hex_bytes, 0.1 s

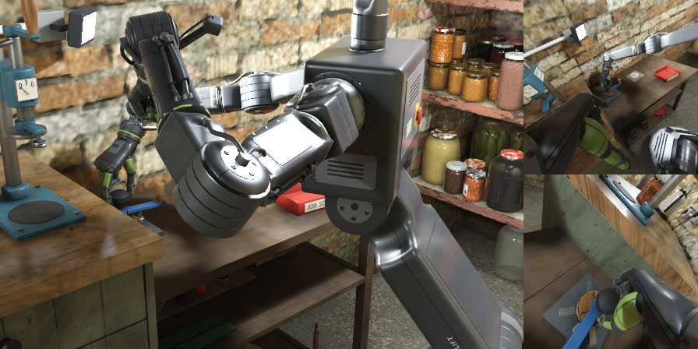R -345 643 1470, 0 100 0, -60 0 -80, 29, tips 17 17 124, 16 77 125, 6 45 63, -10 42 56, -22 42 52. L -138 341 1062, 28 95 17, 49 1 -87, 72, tips 15 12 123, 15 -106 124, 6 -44 74, -10 -40 66, -21 -39 60. Base. Camera 750, 0 37 93, 100 -1 0

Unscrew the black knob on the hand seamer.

800800800800800800ACD8007F1801800829801800800800800800800800800800800800800800800800404800800800800800800800800800800800800800800800800800800
